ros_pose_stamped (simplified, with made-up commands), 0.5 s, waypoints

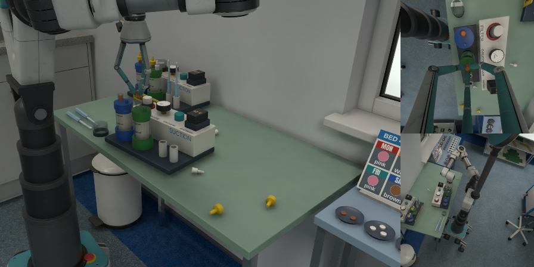R 271 -116 1000, 0 0 -100, 91 -42 0, 8, tips 0 -9 199, 9 5 200, -9 6 199. Base. Camera -241 -1096 1394, 55 72 -44, 80 -59 3
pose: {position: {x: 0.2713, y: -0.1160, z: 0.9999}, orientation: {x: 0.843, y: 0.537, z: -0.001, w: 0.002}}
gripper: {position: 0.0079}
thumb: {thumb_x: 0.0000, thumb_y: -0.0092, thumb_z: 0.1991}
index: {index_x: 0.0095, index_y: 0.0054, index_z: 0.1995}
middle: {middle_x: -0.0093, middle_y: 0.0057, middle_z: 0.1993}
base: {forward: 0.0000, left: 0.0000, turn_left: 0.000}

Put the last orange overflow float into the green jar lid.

pose: {position: {x: 0.2708, y: -0.1146, z: 0.9980}, orientation: {x: 0.843, y: 0.537, z: 0.000, w: -0.001}}
gripper: {position: 0.0000}
thumb: {thumb_x: 0.0000, thumb_y: -0.0031, thumb_z: 0.1972}
index: {index_x: 0.0003, index_y: -0.0002, index_z: 0.1954}
middle: {middle_x: 0.0004, middle_y: 0.0006, middle_z: 0.1954}
base: {forward: 0.0000, left: -0.0001, turn_left: 0.001}
